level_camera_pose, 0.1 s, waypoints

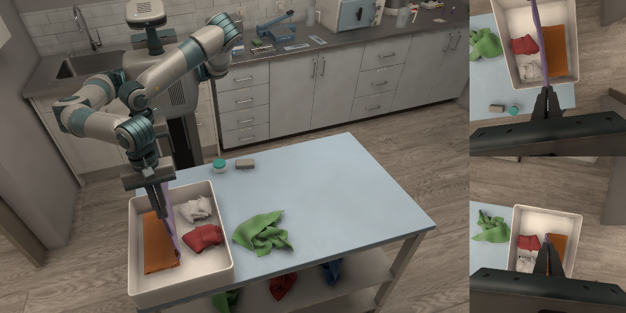R -254 659 529, 3 99 -12, -97 0 -26, 5. L -308 659 733, 0 100 0, -97 0 -25, 4. Base. Camera 1761, -5 66 75, 100 7 0
R437665382503599488403500474005 L423665433500600500403500475004 B500500500

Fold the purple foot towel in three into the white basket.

R434670381503599486403500475006 L420670432500600501403500476000
